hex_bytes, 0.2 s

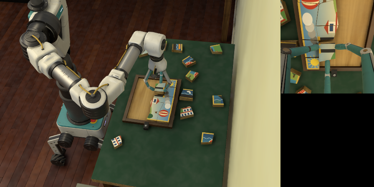R -38 1299 1054, 0 100 0, -73 0 68, 48, tips 0 -32 199, 27 15 199, -25 15 199. Base. Camera 1354, -8 78 62, 99 10 0

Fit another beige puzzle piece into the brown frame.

80781A81184E7F181BCF2800800800800800800800800800800800800
